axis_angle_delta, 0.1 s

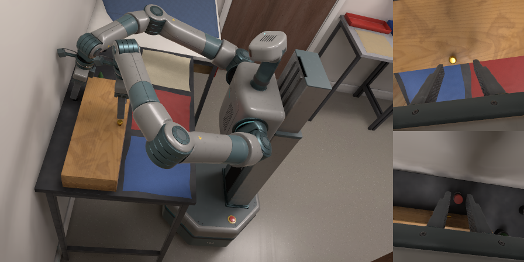R 763 -39 42, 25 0 -97, 0 -100 0, 34. L 560 117 160, 0 0 -100, 0 -100 0, 65. Base. Camera 510 915 1054, -19 -62 -76, -97 2 23

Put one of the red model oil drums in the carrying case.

right position: -0.1 0.0 0.0; gripper: 3.0
left position: 0.0 0.0 0.0; rotation: -0.03 0.95 -0.29 0.1
base: 0.0 0.0 0.0
